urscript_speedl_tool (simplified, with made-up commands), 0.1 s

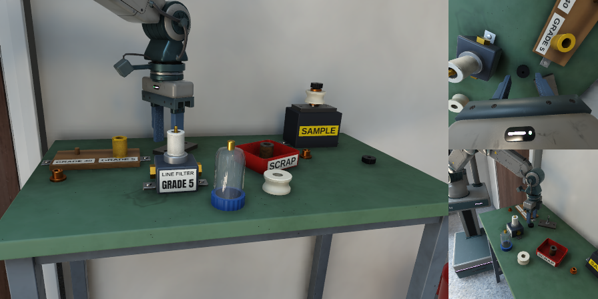R -106 208 674, 0 100 0, -69 0 72, 52. Camera 266, 1 32 95, 100 -5 0

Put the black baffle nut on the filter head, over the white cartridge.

speedl(in_tool([0.001, 0.001, 0.094, 0.00, 0.00, 0.00]), a=5)
rq_move(147)
